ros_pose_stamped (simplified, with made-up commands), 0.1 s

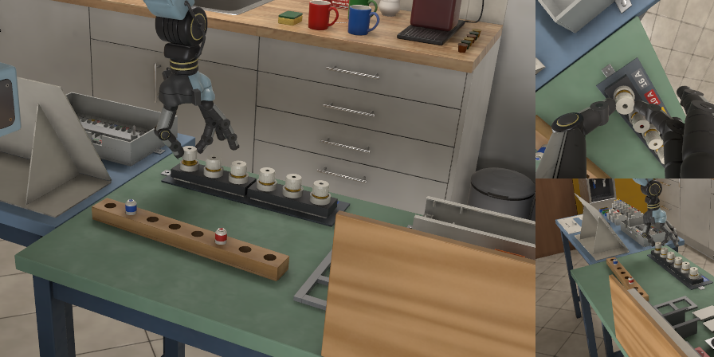R 847 125 83, 7 -3 -100, 86 -50 8, 27, tips 0 -26 175, 30 94 177, 0 25 178, -30 96 176. Camera -409 -792 742, 79 45 -43, 51 -86 5
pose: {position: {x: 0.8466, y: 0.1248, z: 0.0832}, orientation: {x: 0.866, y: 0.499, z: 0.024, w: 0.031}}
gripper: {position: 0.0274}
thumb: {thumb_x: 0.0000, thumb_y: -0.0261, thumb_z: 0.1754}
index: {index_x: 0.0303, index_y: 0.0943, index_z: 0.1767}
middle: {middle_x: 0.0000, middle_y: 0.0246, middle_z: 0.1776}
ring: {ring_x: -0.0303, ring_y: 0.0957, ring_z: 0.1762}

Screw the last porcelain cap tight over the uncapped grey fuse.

pose: {position: {x: 0.8470, y: 0.1266, z: 0.0840}, orientation: {x: 0.953, y: 0.300, z: 0.013, w: 0.039}}
gripper: {position: 0.0127}
thumb: {thumb_x: 0.0000, thumb_y: -0.0146, thumb_z: 0.1717}
index: {index_x: 0.0303, index_y: 0.0942, index_z: 0.1768}
middle: {middle_x: 0.0000, middle_y: 0.0070, middle_z: 0.1717}
ring: {ring_x: -0.0303, ring_y: 0.0956, ring_z: 0.1763}
